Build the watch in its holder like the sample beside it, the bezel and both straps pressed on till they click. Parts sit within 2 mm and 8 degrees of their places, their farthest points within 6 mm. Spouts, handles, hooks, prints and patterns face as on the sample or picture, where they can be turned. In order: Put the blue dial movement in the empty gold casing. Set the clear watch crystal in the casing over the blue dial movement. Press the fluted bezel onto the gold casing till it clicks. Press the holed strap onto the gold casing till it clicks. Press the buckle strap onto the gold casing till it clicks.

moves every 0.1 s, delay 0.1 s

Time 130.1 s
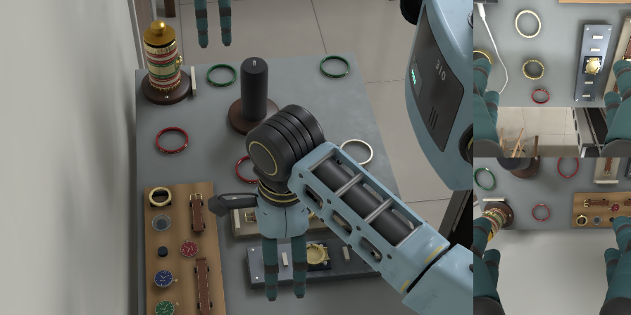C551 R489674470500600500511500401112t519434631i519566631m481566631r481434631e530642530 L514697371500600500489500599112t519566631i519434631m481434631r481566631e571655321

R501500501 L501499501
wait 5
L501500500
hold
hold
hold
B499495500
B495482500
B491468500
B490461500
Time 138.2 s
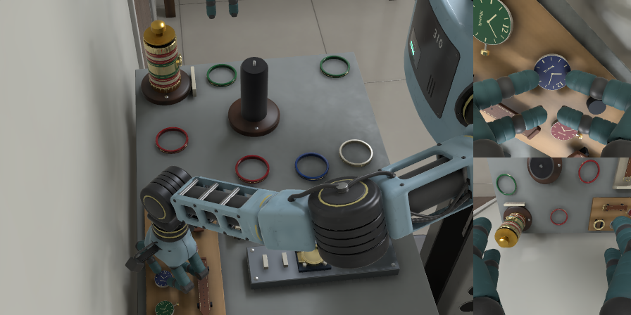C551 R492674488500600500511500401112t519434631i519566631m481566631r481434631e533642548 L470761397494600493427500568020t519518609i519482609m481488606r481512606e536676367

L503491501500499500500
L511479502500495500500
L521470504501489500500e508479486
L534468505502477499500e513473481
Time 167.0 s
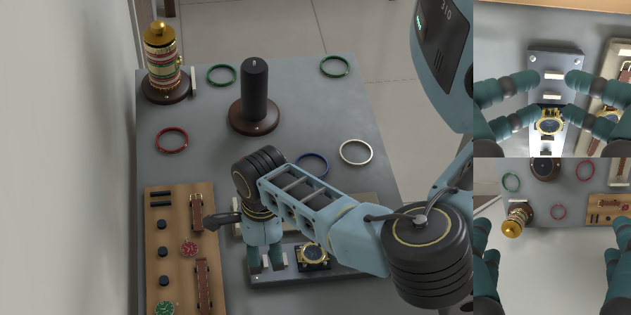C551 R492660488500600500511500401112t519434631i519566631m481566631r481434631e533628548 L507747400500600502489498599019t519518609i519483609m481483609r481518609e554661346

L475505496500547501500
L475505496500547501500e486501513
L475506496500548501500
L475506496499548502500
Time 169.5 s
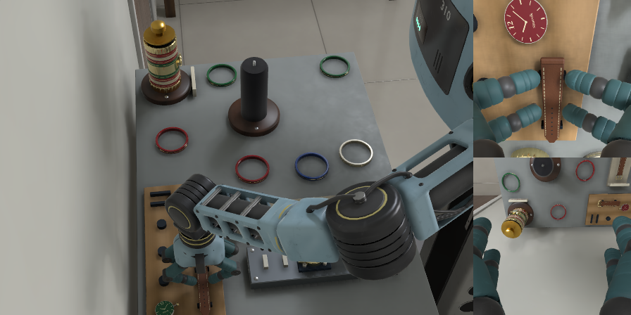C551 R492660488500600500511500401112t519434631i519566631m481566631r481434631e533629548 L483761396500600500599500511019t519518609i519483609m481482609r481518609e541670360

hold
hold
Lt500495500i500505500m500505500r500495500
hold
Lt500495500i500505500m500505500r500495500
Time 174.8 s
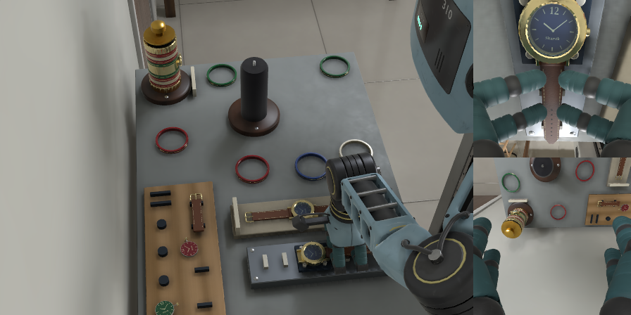C551 R492660488500600500511500401112t519434631i519566631m481566631r481434631e533628548 L546758405504600499490502599009t519513609i519487609m481488609r481512609e562668341

hold
hold
L501503500500500498500t500490493i500516487m500516486r500485488
L501504500500499496500t500484486i500524475m500523474r500477476
L501506500500499495500t500481481i500526467m500526466r500474468
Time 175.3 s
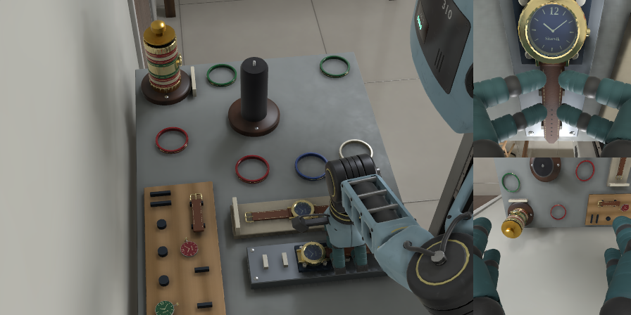C551 R492660488500600500511500401112t519434631i519566631m481566631r481434631e533628548 L546758405505600500489501599009t519513608i519487609m481488609r481512609e563668340

L501507500500500495500r500474467
L501509500501500495500t500480481m500526465
L501510499501500494500t500480480i500527466r500474465
L501511499
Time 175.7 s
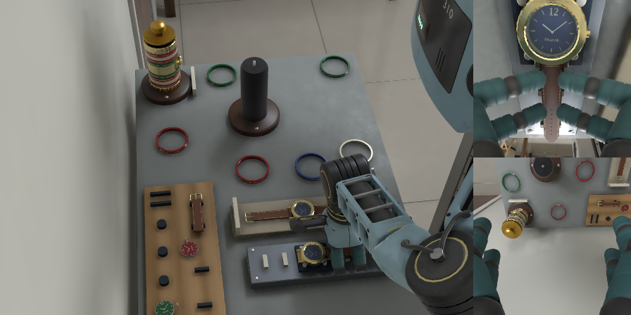C551 R492660488500600500511500401112t519434631i519566631m481566631r481434631e533628548 L546758405509600500489501599009t519512607i519487608m481488609r481512609e562668341

L501511499500500495500
L501511499500500495500
hold
hold
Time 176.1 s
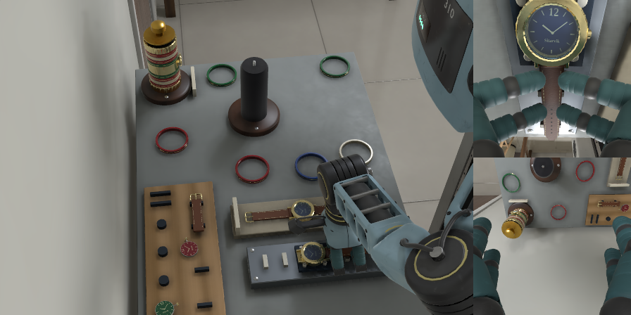C551 R492660488500600500511500401112t519434631i519566631m481566631r481434631e532628548 L546758405510599500488501599009t519512607i519487607m481488609r481512609e562668341

hold
L501504499500500501500t500489492i500518486m500518484r500482485
L501498499500500505500t500499500i500500501m500499500r500500499e502496499
L501496500500501505500t500502500i500498500m500498500r500502500e502496499
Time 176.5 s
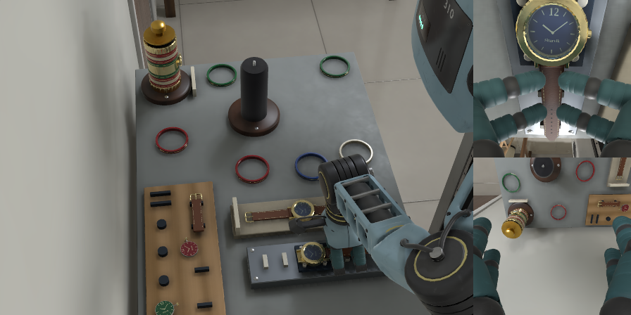C551 R492660488500600500511500401112t519434631i519566631m481566631r481434631e532628548 L546758405508600500488501599009t519512607i519487608m481488609r481512609e562668341

L501496500t500504500i500496500m500496500r500504500
L502498500500500500500
Lt500502501m500496500r500505500
Lt500501502i500499501r500503500
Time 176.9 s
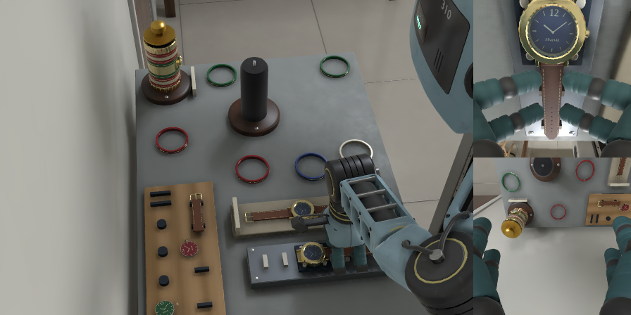C551 R492660488500600500511500401112t519434631i519566631m481566631r481434631e533628548 L546758405505600500489501599016t519516607i519484608m481484610r481515609e563667340

Lt500501502i500499501
Lt500501501
L501499501
L501496501t500501500
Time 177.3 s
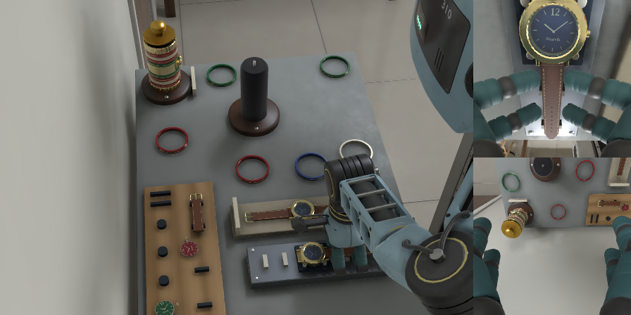C551 R492660488500600500511500401112t519434631i519566631m481566631r481434631e533628548 L546758405505600500488501599018t519517609i519483609m481482610r481518609e563667340

L499491501
L490481503500497500500
L477472508499491500500
L458473514499478501500
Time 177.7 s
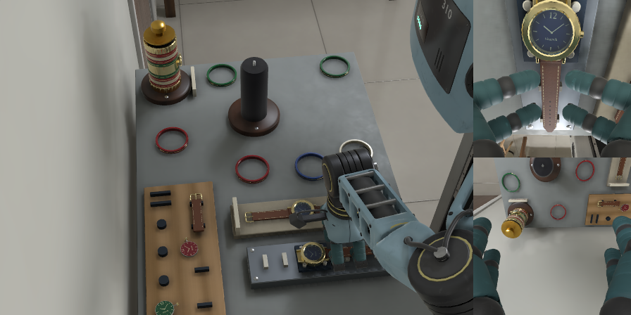C551 R492660488500600500511500401112t519434631i519566631m481566631r481434631e533628548 L544753406505600500486501599019t519518609i519483609m481482610r481518609e563666340

L443480519498465501500
L434489523498455502500e462499530
L432496524498451502500e462500533
L432501524499450503500
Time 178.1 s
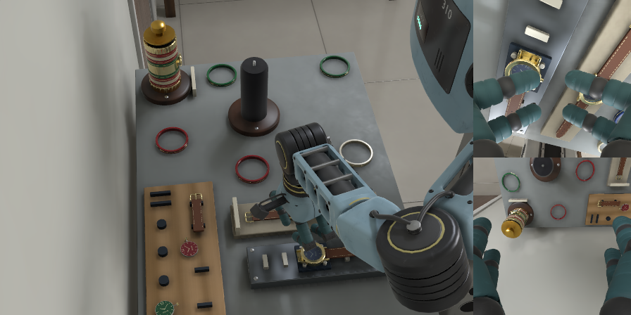C551 R492660488500600500511500401112t519434631i519566631m481566631r481434631e533628548 L524747412505600499447503585019t519518609i519483609m481482610r481518609e554664346

L432505524499450503500
L432509523499450503500
L434512523499451503500
L440514520499455503500
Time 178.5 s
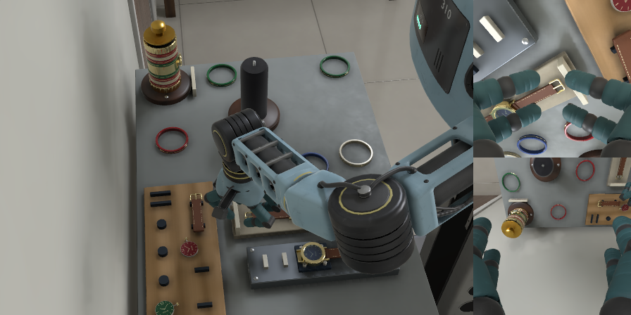C551 R492660488500600500511500401112t519434631i519566631m481566631r481434631e533628548 L499749420503600500408503539019t519518609i519483609m481482610r481518609e541666360

L449514517499461503500
L464513512500471503500
L478512507500481503500
L489508503500490503500
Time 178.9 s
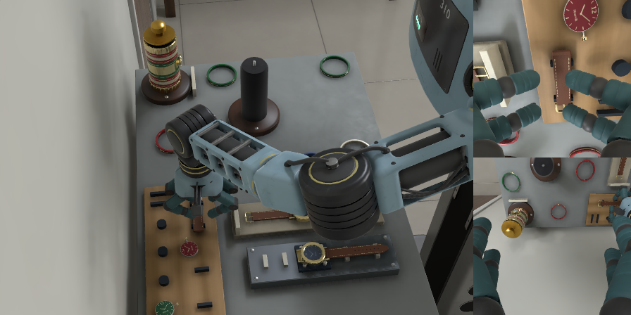C551 R491660488500600500511500401112t519434631i519566631m481566631r481434631e533628548 L482754426502600500400502495019t519518609i519483609m481482610r481518609e534672375

hold
hold
hold
hold
L502501499
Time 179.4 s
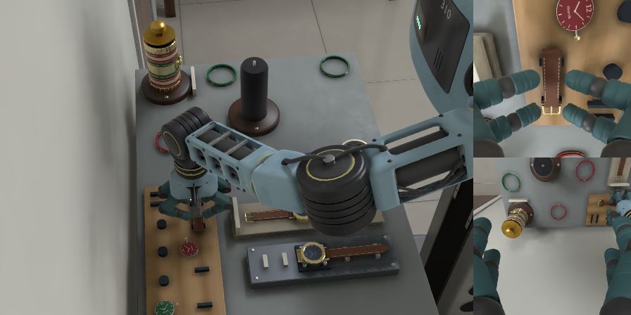C551 R492660488500600500511500401112t519434631i519566631m481566631r481434631e533628548 L480755426500600500401500489019t519518609i519483609m481482610r481518609e533673378

L502503499
L502507499500499500500
L502510499
L501511499
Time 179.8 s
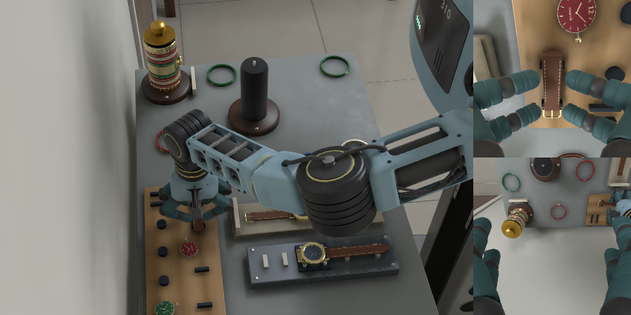C551 R492660488500600500511500401112t519434631i519566631m481566631r481434631e533628548 L480757426500600500401500489019t519518609i519483609m481482610r481518609e533674378

L501511500
L501509500
L501506499
L501503499
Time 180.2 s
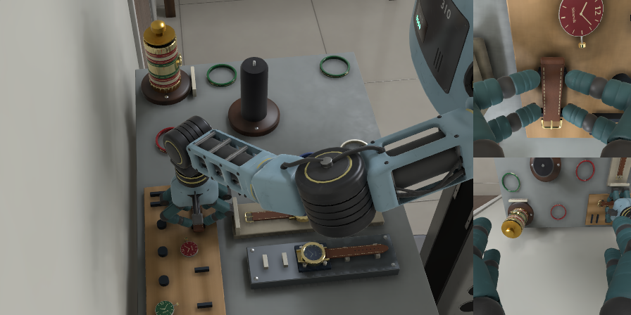C551 R492660488500600500511500401112t519434631i519566631m481566631r481434631e533628548 L480761426500600500401500488019t519518609i519483609m481482610r481518609e533676379

hold
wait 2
Lt500495500i500505500m500505499r500495500
hold
Lt500495500m500505500r500495500
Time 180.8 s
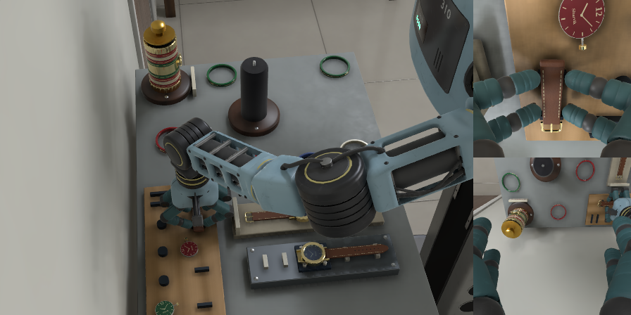C551 R492660488500600500511500401112t519434631i519566631m481566631r481434631e533628548 L480761426500600500401500488017t519517609i519483609m481483609r481517609e533677379

Lm500505500r500495500
Lt500499500i500501500m500501500r500499500
Lt500498499i500503498m500503498r500497498
Lt500497498i500505497m500505497r500495497
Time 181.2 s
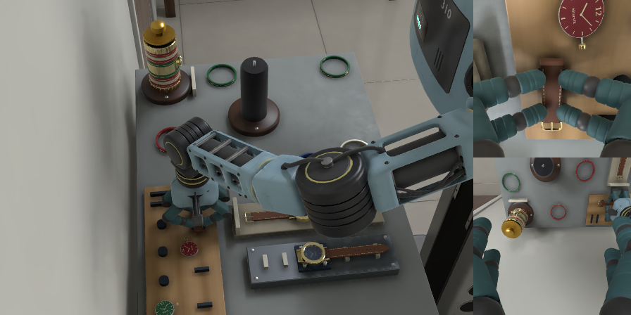C551 R492660488500600500511500401112t519434631i519566631m481566631r481434631e533628548 L480761426500600500401500488009t519512609i519487609m481488609r481512609e533676379

Lt500496497i500506496m500505496r500494496
Li500507496m500506496
Lm500507496r500493496
Lt500495497i500508495m500507495r500493495
Lm500508495r500492495
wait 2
L502497500
L503491499
L507477496500496500500
L514466491500490500500
L525466485499477501500
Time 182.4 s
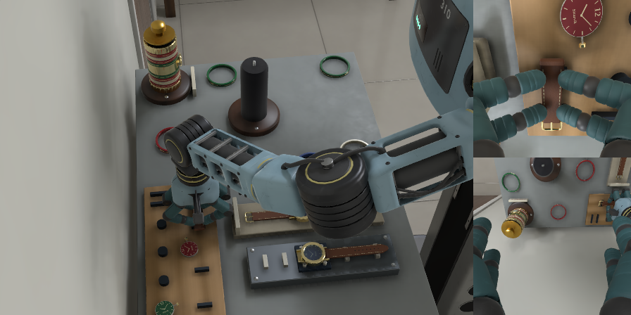C551 R491660488501600500511500401112t519434631i519566631m481566631r481434631e533628548 L481758426500600500401500487009t519512609i519487609m481488609r481512609e534675377

L533473479499464501500e513479465
L539483475498455501500
L542490473499451501500
L543495473499450502500
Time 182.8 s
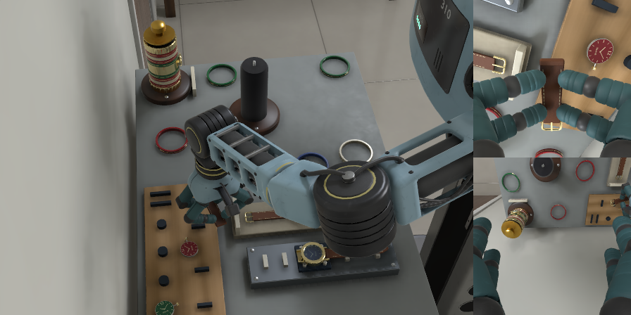C551 R492660488500600500511500401112t519434631i519566631m481566631r481434631e533628548 L491748419498600498412497453009t519512609i519487609m481488609r481512609e538667365

L543500473499450502500
L543503473499450502500
L542506473499451503500
L538508476500455503500
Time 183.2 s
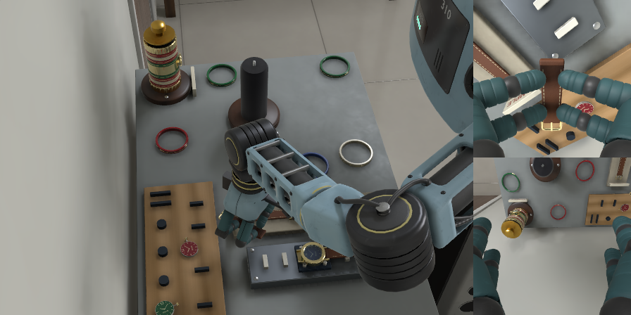C551 R492660488501600500511500401112t519434631i519566631m481566631r481434631e533628548 L505748410496600495455494411009t519512609i519487609m481488609r481512609e547666353

L533510480500461503500
L523510486500471502500e514503489
L515509492500481501500
L507506497500490500500
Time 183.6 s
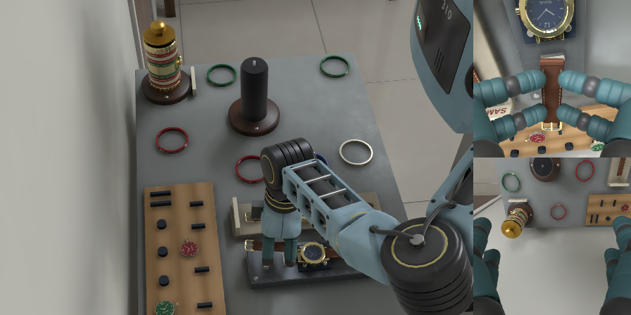C551 R492660488500600500511500401112t519434631i519566631m481566631r481434631e533628548 L517751402495600493502493400009t519512609i519487609m481488609r481512609e556668345

hold
hold
hold
L501501500498500500500
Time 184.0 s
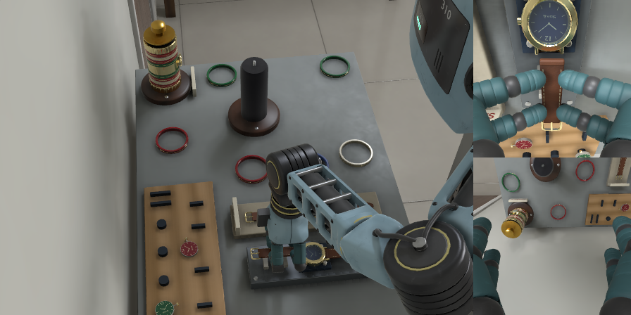C551 R492660488500600500511500401112t519434631i519566631m481566631r481434631e533628548 L518753401496600493511493401009t519512609i519487609m481488609r481512609e557668344

L501504500497500500500
L501508501496500500500
L500511501495500499500
L500510501495500499500
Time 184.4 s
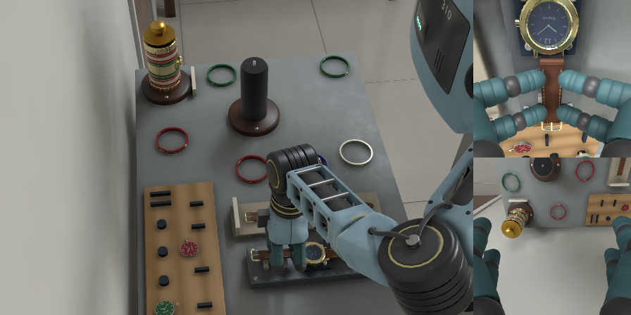C551 R492660488500600500511500401112t519434631i519566631m481566631r481434631e533628548 L518754401496599489511490401009t519512609i519487609m481488609r481512609e555669346

L501507501496500499500
L502504500
L502503500
L502502501
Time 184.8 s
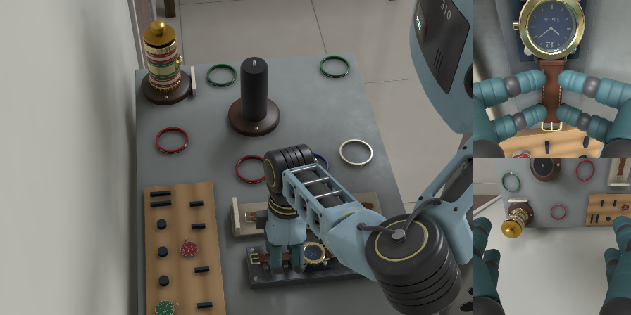C551 R492660488500600500511500401112t519434631i519566631m481566631r481434631e533628548 L518757401497599485511485402009t519512609i519487609m481488609r481512609e552670348

hold
L501501501504500501500
L501502501508500501500
L501502500510500502500
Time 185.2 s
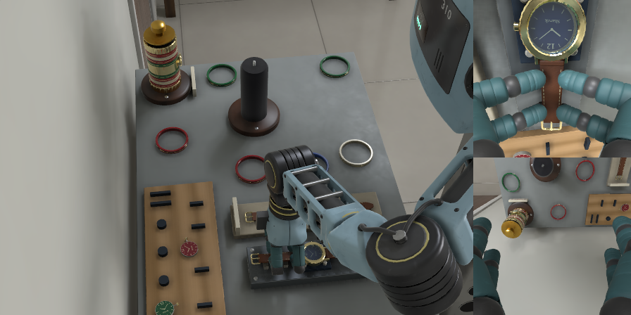C551 R492660488500600500511500401112t519434631i519566631m481566631r481434631e533628548 L519758402497599487511488401009t519512609i519487609m481488609r481512609e552671348

L501501500510500502500
L501501500507501501500
hold
hold
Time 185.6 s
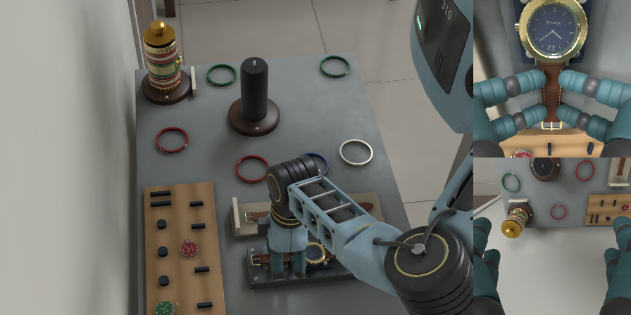C551 R492660488500600500511500401112t519434631i519566631m481566631r481434631e533628548 L519758402496600498511498401009t519512609i519487609m481488609r481512609e557671344

hold
Lt500493495i500511492m500511491r500489491
L501501500500501501500t500486489i500520483m500520481r500480481
L501502500500501502500t500481481i500526470m500526468r500474468
L501504500500501504500t500481480i500526469m500526467r500474467
L501505500500501504500i500526468r500474466
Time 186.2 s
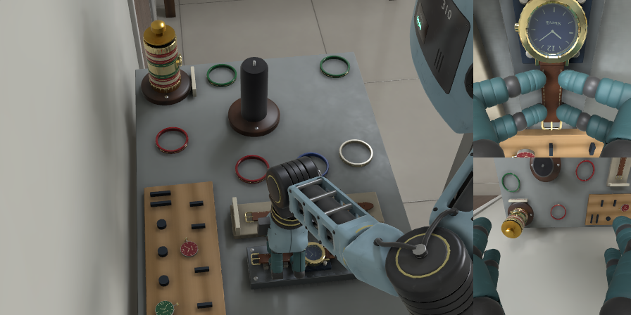C551 R492660488500600500511500401112t519434631i519566631m481566631r481434631e533628548 L519758402495600498510499400009t519512609i519487608m481488609r481512609e558671344

L501507500500500504500t500480480m500526466
L501508500500500504500i500527468m500526465r500474465
L501510500500500505500
L501511500499500505500
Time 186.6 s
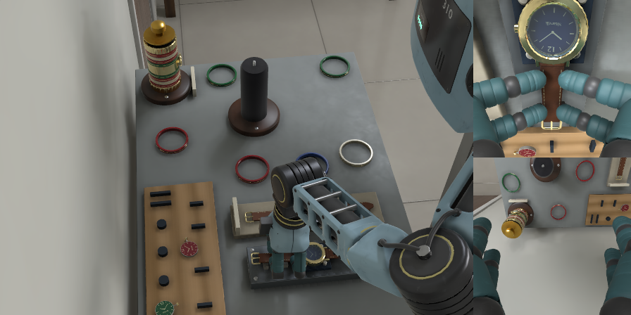C551 R492660488500600500511500401112t519434631i519566631m481566631r481434631e533628548 L519758402492600498509499400009t519512608i519487608m481488609r481512609e559671344

hold
hold
hold
hold
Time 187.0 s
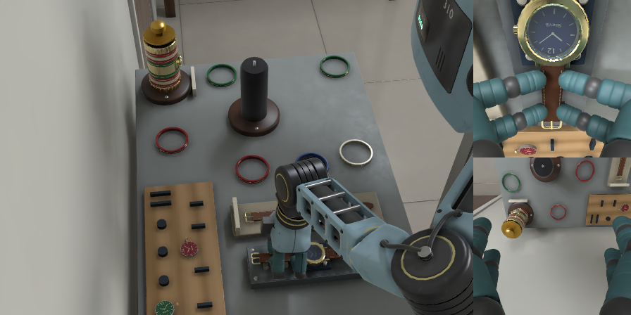C551 R492660488500600500511500401112t519434631i519566631m481566631r481434631e532628548 L519758402490599498509499400009t519513607i519487607m481488609r481512609e559671343

hold
Lt500481481i500526470m500526467r500474466
L501504499500499499500t500489492i500516488m500516486r500484486
L501498499500499495500t500500501i500499500m500499500r500501500
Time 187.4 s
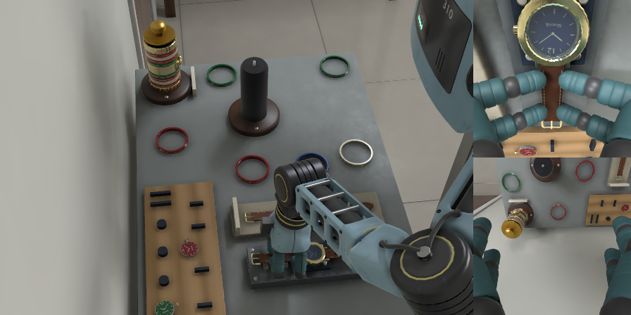C551 R492660488500600500511500401112t519434631i519566631m481566631r481434631e532628548 L519758402490600498509499400009t519513607i519487607m481488609r481512609e559671343

L501497499t500502500i500497500m500497500r500503500
L500496500500500498500t500504500i500496500m500496500r500504500
Lt500503500m500495500r500505500
Lt500502501i500498501
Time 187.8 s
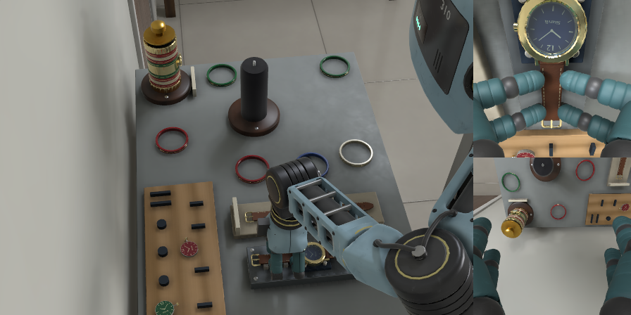C551 R491660488501600500511500401112t519434631i519566631m481566631r481434631e533628548 L518758402496600498509499400013t519514607i519485607m481486609r481514609e558671344

L501500501500500501500t500501501i500499501
L501500500t500501501i500499501
Lt500501501i500499501
hold
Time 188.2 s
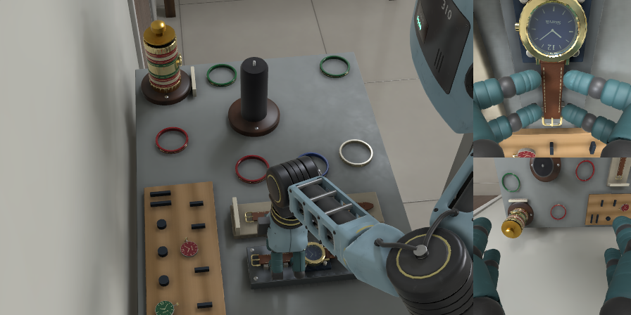C551 R492660488500600500511500401112t519434631i519566631m481566631r481434631e533628548 L519758402495600498509499400017t519517608i519483608m481483609r481517609e558671344

L501497501
L502493501
L504483501e502490497
L508472501500500499500
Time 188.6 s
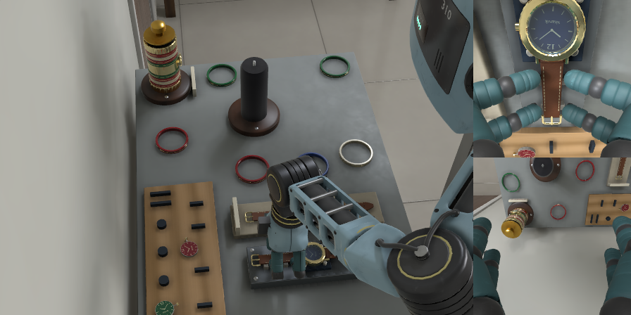C551 R492660488500600500511500401112t519434631i519566631m481566631r481434631e533628548 L519757402495600498509499400018t519517609i519483609m481483609r481517609e558671344

L514461501501500498500
L519456501501500497500
L523457502501500497500
L523463502500500497500
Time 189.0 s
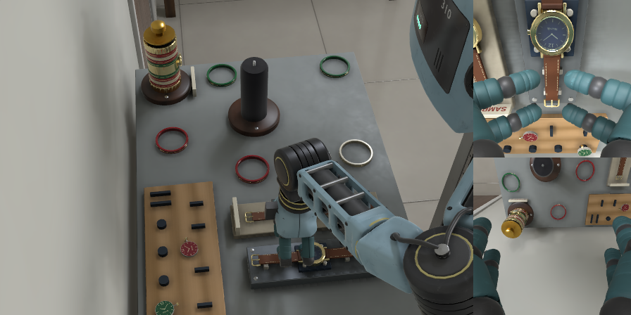C551 R492660488501600500511500401112t519434631i519566631m481566631r481434631e533628548 L522745402497600499509500400018t519517609i519483609m481483609r481517609e562666341

L518473502500500497500
L513483501
L507491501
hold
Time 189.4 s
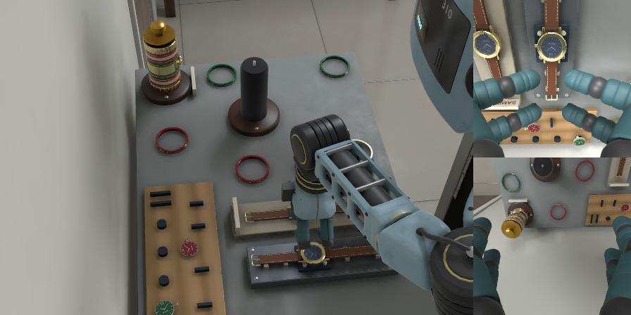C551 R492660488500600500511500401112t519434631i519566631m481566631r481434631e533628548 L529734403499600500509500400018t519517609i519483609m481483609r481517609e566662338

hold
hold
hold
hold
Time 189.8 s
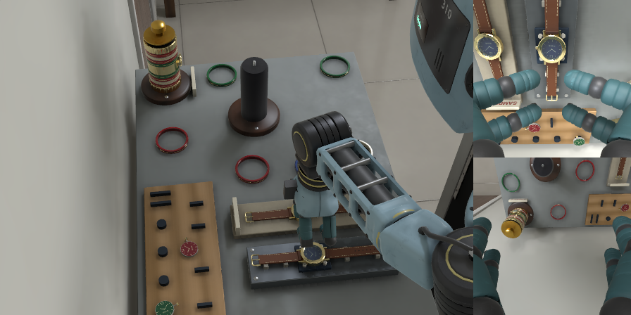C551 R492660488500600500511500401112t519434631i519566631m481566631r481434631e533628548 L530733403500600500509500400018t519517609i519483609m481483609r481517609e566662338

hold
hold
hold
hold
